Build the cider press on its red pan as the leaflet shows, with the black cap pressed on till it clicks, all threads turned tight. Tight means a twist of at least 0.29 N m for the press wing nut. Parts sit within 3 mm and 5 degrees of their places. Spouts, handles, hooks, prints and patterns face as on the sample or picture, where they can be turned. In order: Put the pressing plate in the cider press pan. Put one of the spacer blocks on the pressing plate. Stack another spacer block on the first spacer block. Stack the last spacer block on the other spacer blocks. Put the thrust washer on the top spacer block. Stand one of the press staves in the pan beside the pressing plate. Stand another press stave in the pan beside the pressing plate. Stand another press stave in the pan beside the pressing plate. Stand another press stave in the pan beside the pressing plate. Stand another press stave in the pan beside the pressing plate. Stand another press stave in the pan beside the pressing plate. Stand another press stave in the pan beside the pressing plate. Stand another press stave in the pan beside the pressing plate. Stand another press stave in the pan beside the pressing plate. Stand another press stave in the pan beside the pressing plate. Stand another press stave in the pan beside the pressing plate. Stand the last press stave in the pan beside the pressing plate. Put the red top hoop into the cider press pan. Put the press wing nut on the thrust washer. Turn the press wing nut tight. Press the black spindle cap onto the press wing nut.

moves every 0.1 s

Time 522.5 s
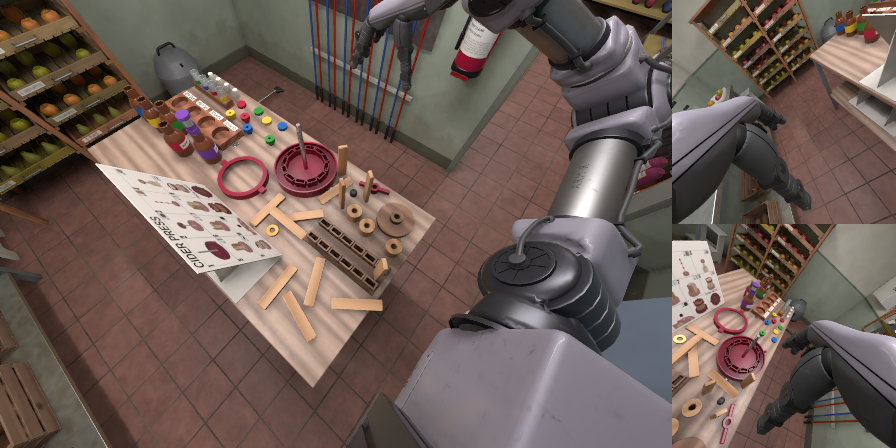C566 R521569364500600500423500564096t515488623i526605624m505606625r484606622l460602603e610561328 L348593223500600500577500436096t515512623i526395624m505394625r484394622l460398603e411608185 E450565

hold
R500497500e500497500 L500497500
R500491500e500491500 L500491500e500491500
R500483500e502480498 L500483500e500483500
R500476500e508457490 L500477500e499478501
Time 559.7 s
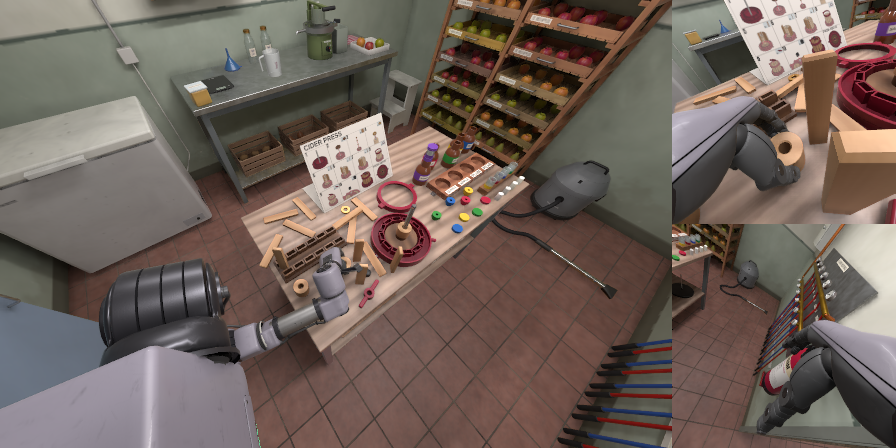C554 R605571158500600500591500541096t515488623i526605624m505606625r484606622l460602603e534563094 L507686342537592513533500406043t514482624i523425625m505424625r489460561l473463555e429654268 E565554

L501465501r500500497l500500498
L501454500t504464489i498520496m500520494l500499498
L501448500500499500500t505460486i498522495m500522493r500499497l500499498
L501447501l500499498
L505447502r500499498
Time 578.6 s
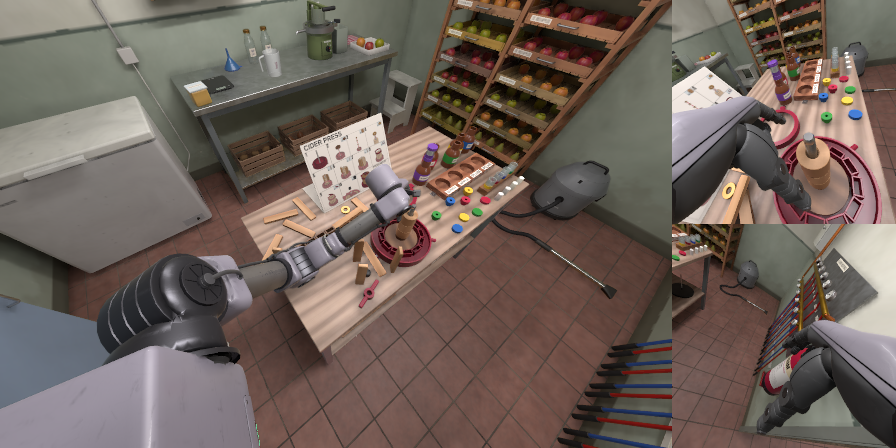C554 R605571158500600500591500541096t515488623i526605624m505606625r484606622l460602603e534563094 L556646377529595491465502406071t515512623i526395625m505457575r489460566l473462559e474640318 E565554

hold
L493505506501503501500t500497501i499503501
L486511512501507502500t500494501i499507501
L477518519502512504500t500491501i499509501
L473522523502515504500t500490501i499510500
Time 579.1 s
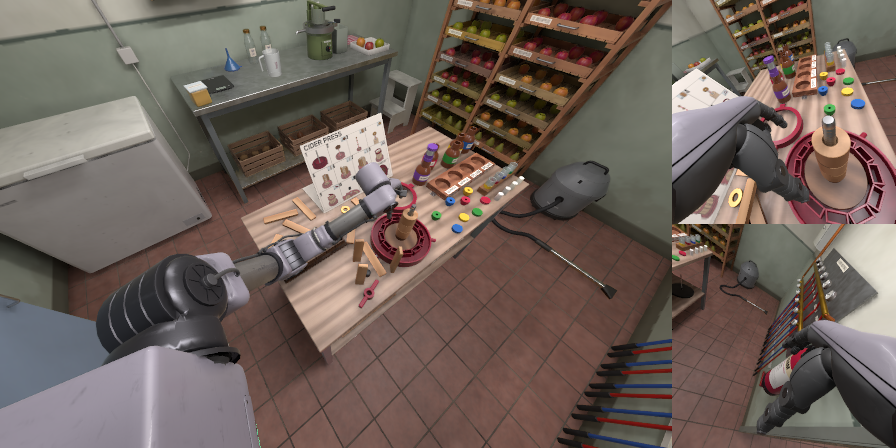C554 R605571158500600500591500541096t515488623i526605624m505606625r484606622l460602603e534563094 L549652383524597489453502412059t515504624i525404626m505457574r489460566l473462559e466639323 E565554

L469524525503517504500t500490499i499510498
L471523524503516504500t500489493i499510493
L471523524503516505500t500489489i499510489
L472522524503517505500t500490486i499509486
L471523524503517504500t500496493i500503493
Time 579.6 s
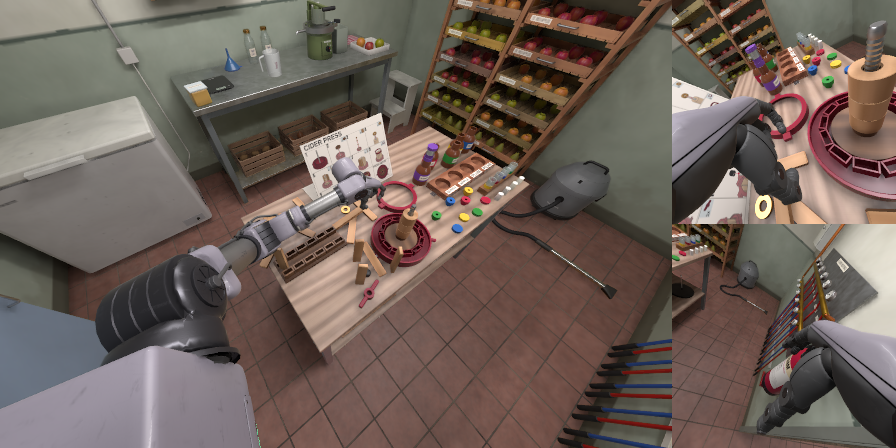C554 R605571158500600500591500541096t515488623i526605624m505606625r484606622l460602603e534563094 L533665397512599489428501431032t515487612i524422612m505457574r489460566l473462559e447631334 E565554

L471523523504516503500t500498497i500500499
L470524523505516503500t501495499i500505499m500500499r500500499l500500499
L471524524505516503500t500499498i500502498m500499500r500500501l500501500
L470525524504516503500t500498500i500502499m500500499r500500501
L472526522504516503500t500493498i499506497m500500497r500500498l500500498
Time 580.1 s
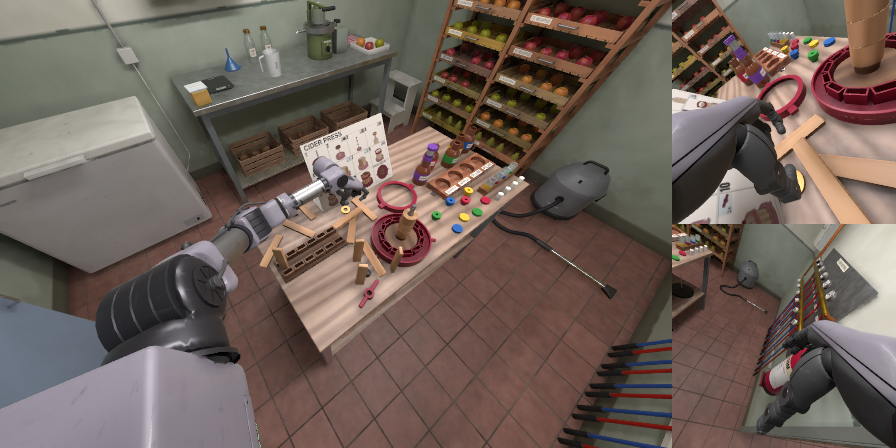C554 R605571158500600500591500541096t515488623i526605624m505606625r484606622l460602603e534563094 L516678410504600494410501456028t516484610i524424611m505456574r489460566l473463559e441624340 E565554

L477530519505516503500t500501498i500499499m500500501r500501500l500500501
L484532513505515502500r500500501l500500501
L492527506503510502500m500500502
L497518501502505502500t500502500
L500509500501503501500
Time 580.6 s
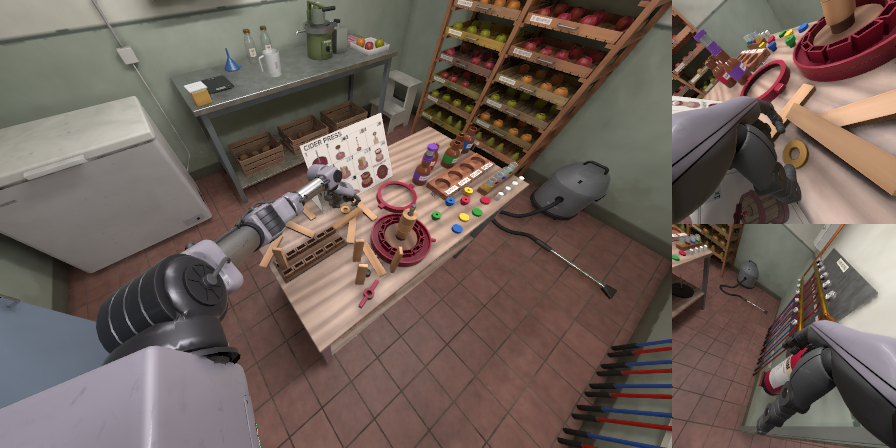C554 R605571158500600500591500541096t515488623i526605624m505606625r484606622l460602603e534563094 L510692414500600499404500474030t516485608i524423609m505456574r489460567l473463560e451623341 E565554

hold
hold
hold
hold
L500502500
L500505500
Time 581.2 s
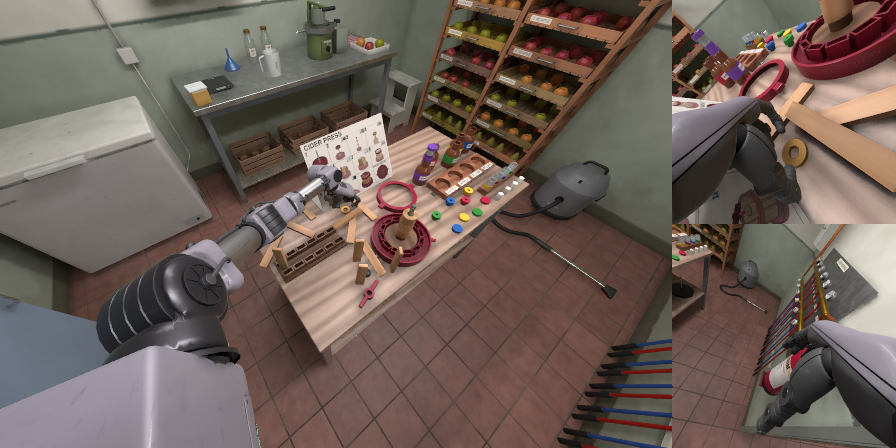C554 R605571158500600500591500541096t515488623i526605624m505606625r484606622l460602603e534563094 L510692415500600500403500474030t515485608i524423609m505456574r489460567l473463560e452623341 E565554

L501506500
L500506500
L500505500
L500505500
L500505500
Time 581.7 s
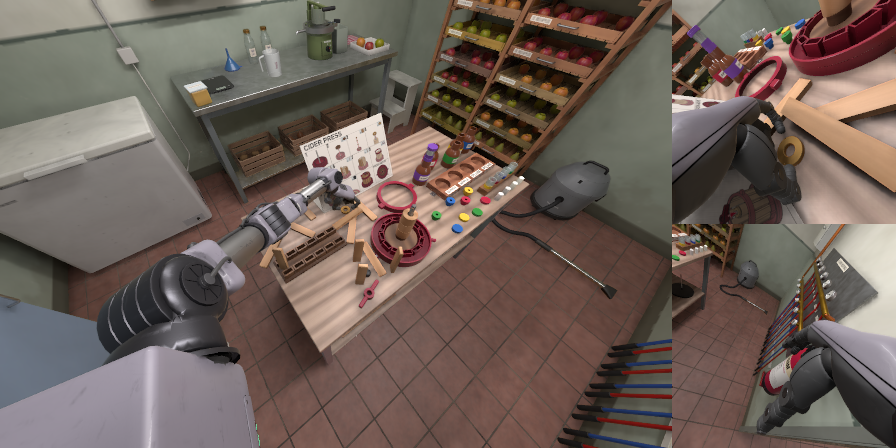C554 R605571158500600500591500541096t515488623i526605624m505606625r484606622l460602603e534563094 L511695415500600500403500474030t515485608i524423609m505456574r489460567l473463560e455623341 E565554

L500506500
L500506500
L500506500
L500505500
L500500500
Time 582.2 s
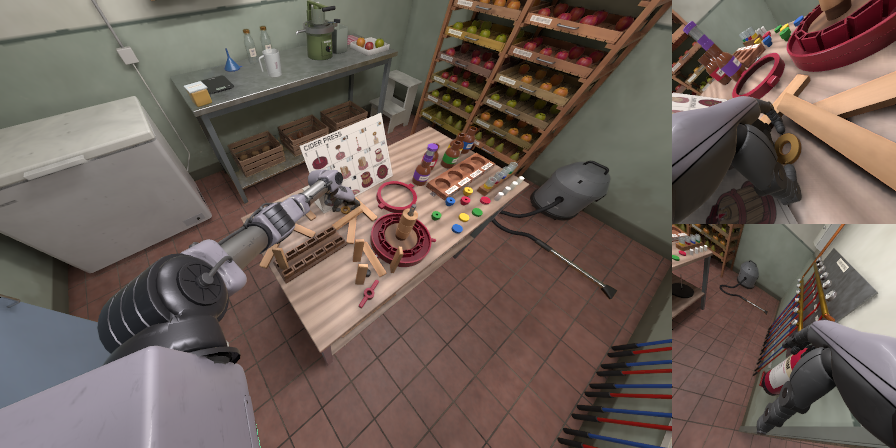C554 R605571158500600500591500541096t515488623i526605624m505606625r484606622l460602603e534563094 L511698415500600500403500474030t516485608i524423609m505456574r489460567l473463560e458622341 E565554

Li500499501
hold
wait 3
Lt500499500
Lt500496500i500504500
Lt500495500i500505500
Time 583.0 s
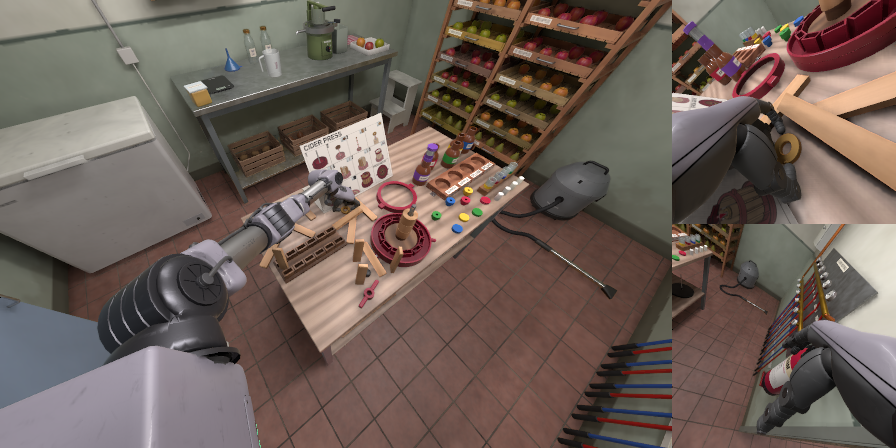C554 R605571158500600500591500541096t515488623i526605624m505606625r484606622l460602603e534563094 L511697415500600500403500474027t516483608i523425610m505456574r489460567l473463560e457622341 E565554

hold
Lt500495500i500505500
Lt499500500i500501500
Lt500498499i500502499m500500499r500500499l500500499
L500501500t501496499i500504498m500500497r500500497l500500497
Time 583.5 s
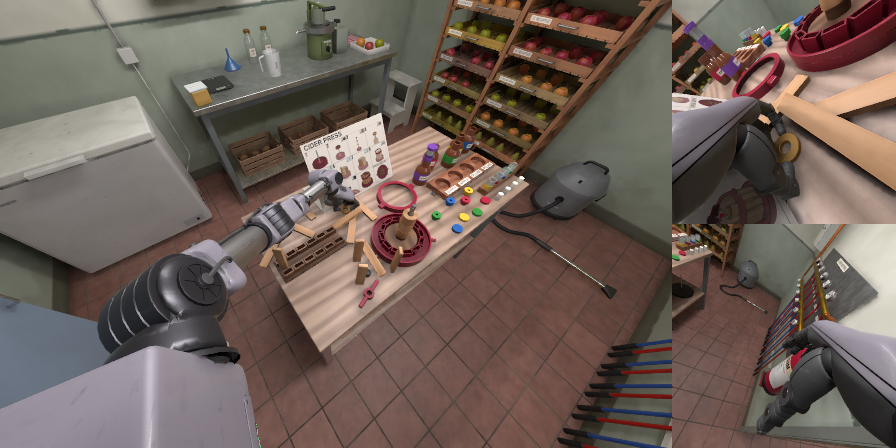C554 R605571158500600500591500541096t515488623i526605624m505606625r484606622l460602603e534563094 L511698415500600500403500474023t515480608i523428609m505456574r489460566l473463559e457622341 E565554

hold
L500501500t501495499i500505499m500500497r500500497l500500497
Lm500500497r500500497l500500498
Lm500500497r500500497l500500498
Lm500500497r500500497l500500498
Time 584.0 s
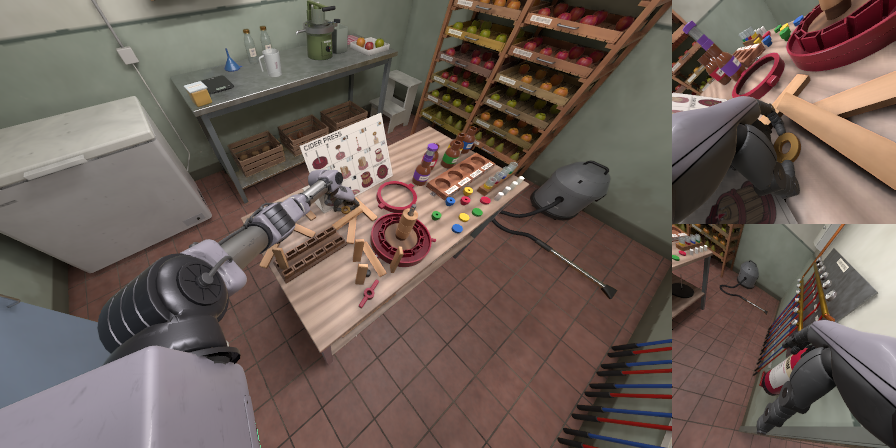C554 R605571158500600500591500541096t515488623i526605624m505606625r484606622l460602603e534563094 L511698415500600500403500474022t516479608i523429609m505456569r489460561l473463555e458622341 E565554

hold
L500502500m500500497r500499497l500499498
hold
L500501499m500500497r500499498l500499498
hold
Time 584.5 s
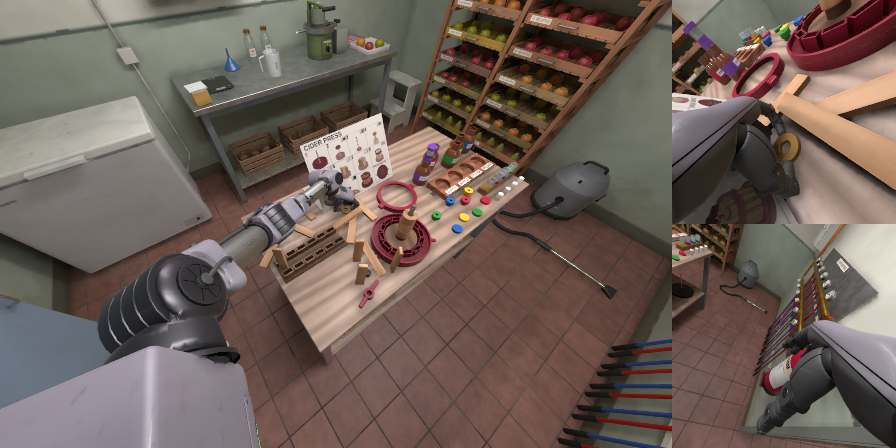C554 R605572158500600500591500541096t515488623i526605624m505606625r484606622l460602603e534563094 L511698415500600500403500474022t516479608i523429609m505456565r488459557l473462552e458622341 E565554

Lm500499498r500499498l500499499
hold
hold
L500497500
L500493499
L500490500
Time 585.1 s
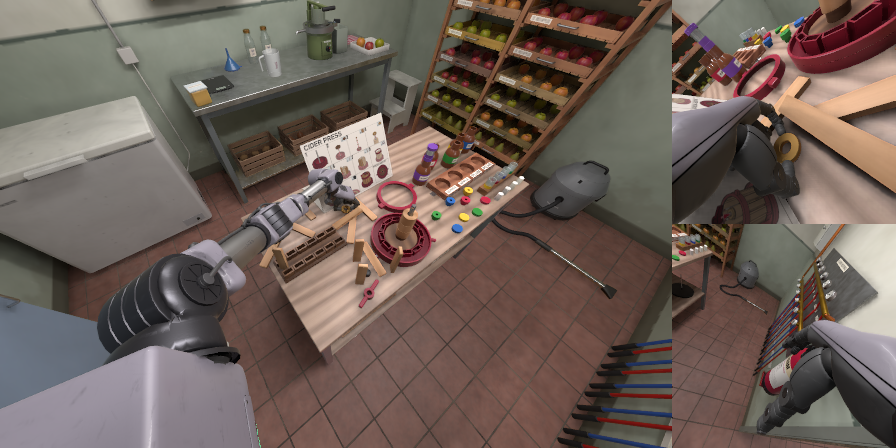C554 R605571158500600500591500541096t515488623i526605624m505606625r484606622l460602603e534563094 L511696415500600500403500474022t516479608i523429609m505455563r488458556l472461551e456623341 E565554

L501487500
L506476496
L512466491
L520462485
L528462480
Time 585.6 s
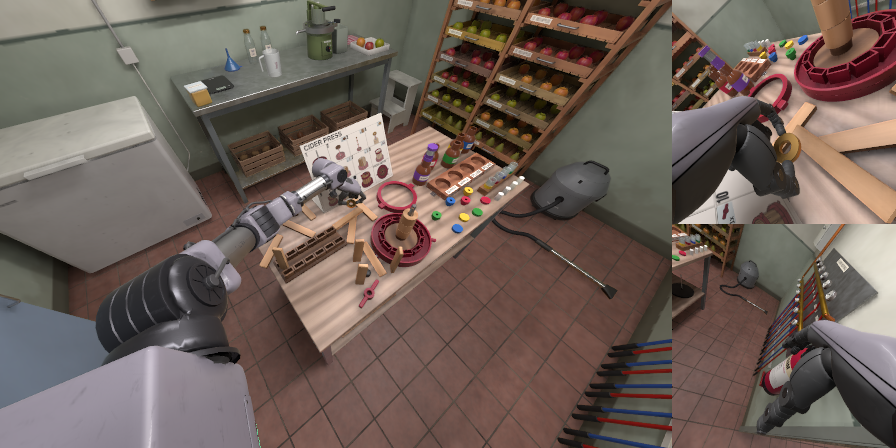C554 R605571158500600500591500541096t515488623i526605624m505606625r484606622l460602603e534563094 L517680410500600500403500474022t516479608i523429609m505455563r488458556l472461551e447623340 E565554

L532464476
L533466475
L533466476
L534465476
L535465475
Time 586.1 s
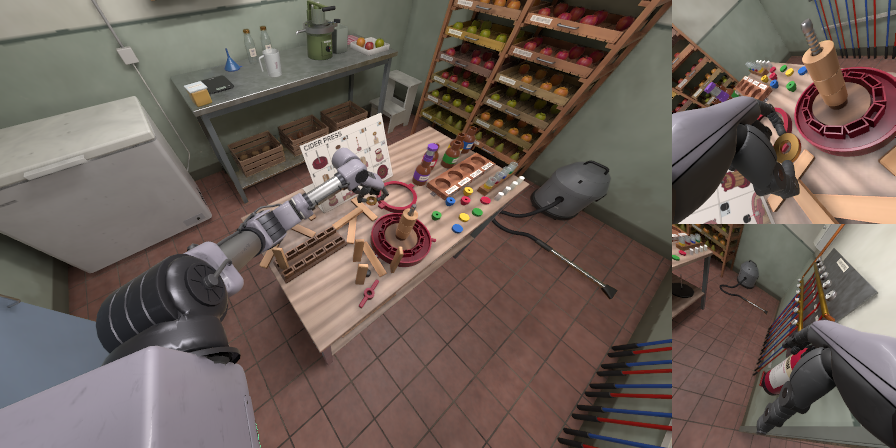C554 R605571158500600500591500541096t515488623i526605624m505606625r484606622l460602603e534563094 L535661396500600500403500474022t516479608i523429609m505455563r488458556l472461551e451626338 E565554

L533466476
L533466476
L533466475
L534466475
L533467476
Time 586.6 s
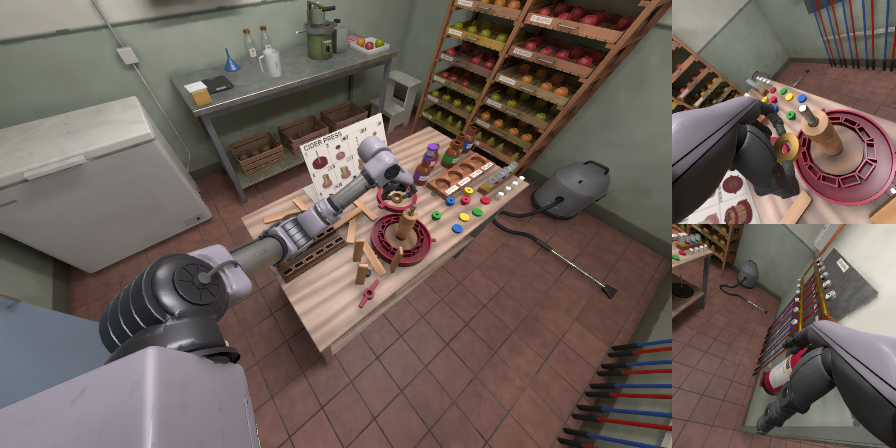C554 R605571158500600500591500541096t515488623i526605624m505606625r484606622l460602603e534563094 L554642383500600500403500474022t516479608i523429609m505455563r488458556l472461551e470628333 E565554

L534473475
L532484476
L521499484
L508511494
L501511499
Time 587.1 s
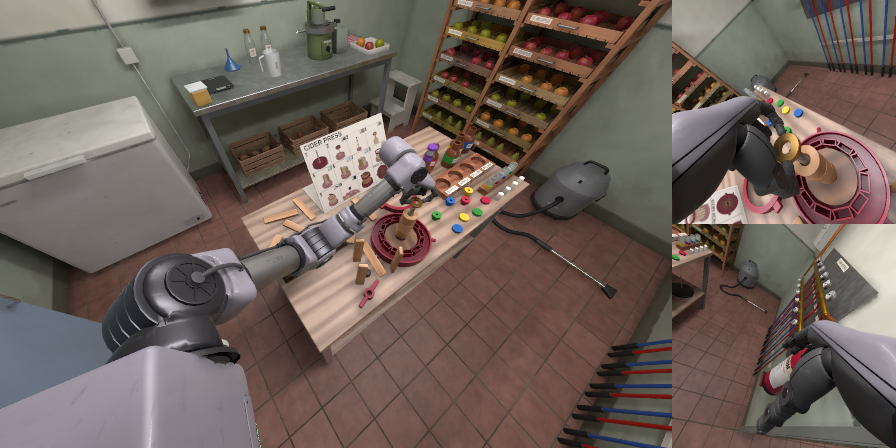C554 R605572158500600500591500541096t515488623i526605624m505606625r484606622l460602603e534563094 L565640374500600500403500474022t516479608i523429609m505455563r488458556l472461551e485628325 E565554

hold
hold
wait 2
L500502501501500501500
L501505501502500501500
L501507500502500501500
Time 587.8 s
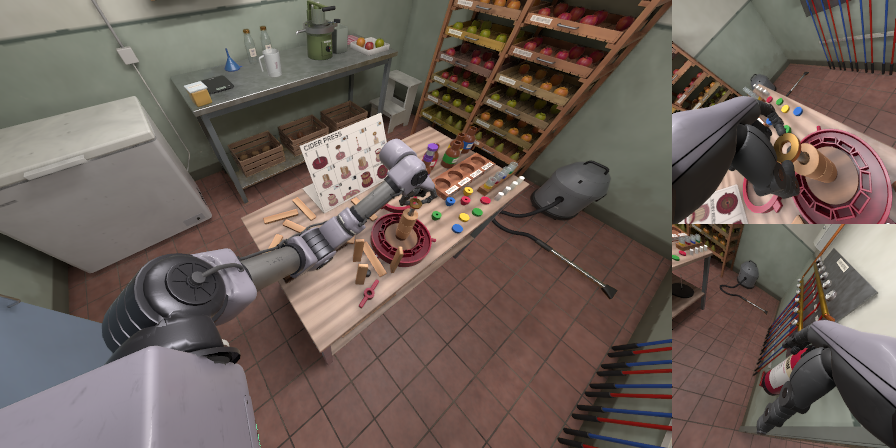C554 R605571158500600500591500541096t515488623i526605624m505606625r484606622l460602603e534563094 L565641375499600501403499474022t516479608i523429609m505455563r488458556l472461551e485629325 E565554

L500508500
L500510500
L500513500
L500518500
L500522500
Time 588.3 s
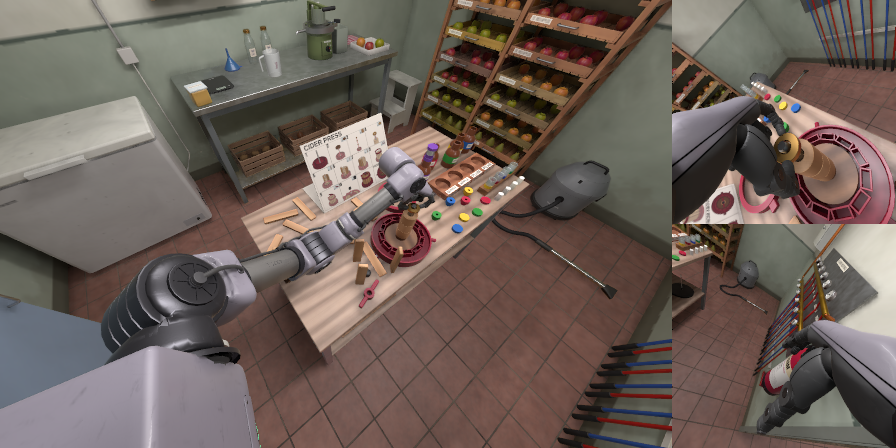C554 R605571158500600500591500541096t515488623i526605624m505606625r484606622l460602603e534563094 L565648375498600502403499474022t516479608i523429609m505455563r488458556l472461551e484631323 E565554

L500519500
L500512500
L500505500
hold
L500500500
hold
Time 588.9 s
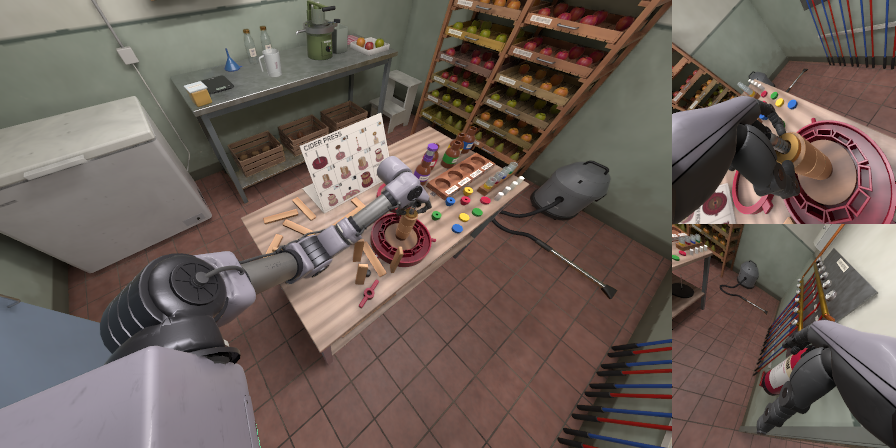C554 R605571158500600500591500541096t515488623i526605624m505606625r484606622l460602603e534563094 L565653375498600502403499474022t516479608i523429609m505455563r488458556l472461551e483633322 E565554

Lt500496500i500504499l500499499
Lt500499500i500501500l500499500
Lt500501500i500499500l500501500
Ll500501501
Lt500501500i500499500
Lt500501500i500499500
Lt500503500i500497500
